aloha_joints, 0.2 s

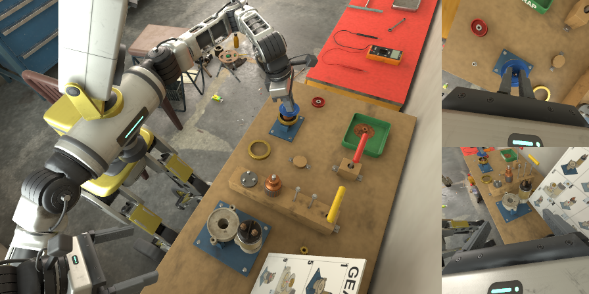R joints 12 65 38 135 -65 88 -22, 313 -243 216, 47 67 -58, 88 -40 25, 110. L joints 98 71 -82 120 -96 94 61, 419 312 102, 30 8 -95, 23 -97 -1, 15. Torso joints 281. Base. Camera 559 -257 731, -34 46 -82, 88 46 -11
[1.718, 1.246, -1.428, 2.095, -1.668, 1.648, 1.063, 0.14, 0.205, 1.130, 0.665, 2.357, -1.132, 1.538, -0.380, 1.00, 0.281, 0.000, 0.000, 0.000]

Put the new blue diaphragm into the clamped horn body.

[1.741, 1.254, -1.485, 2.104, -1.678, 1.614, 1.069, 0.09, 0.204, 1.129, 0.665, 2.357, -1.133, 1.538, -0.380, 1.00, 0.281, 0.000, 0.000, 0.000]
